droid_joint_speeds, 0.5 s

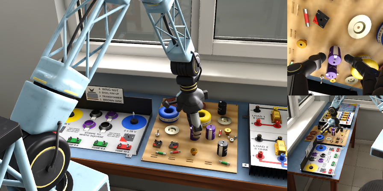R joints 9 41 -1 111 -13 23 -35, 692 -132 50, 8 -11 -99, 80 60 0, 47, tips 0 -36 176, 30 125 157, 0 34 177, -30 125 157. Torso joints 505. Base. Camera -294 -512 841, 73 44 -52, 49 -87 -4

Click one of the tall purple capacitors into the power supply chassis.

[0.00, 0.00, 0.00, -0.01, 0.00, 0.00, 0.00, 0.80, 0.000, 0.020, 0.000, 0.000, 0.000, 0.000, 0.000, -0.019, 0.000, 0.000, 0.000, 0.000, 0.000, 0.000, 0.000, 0.000]
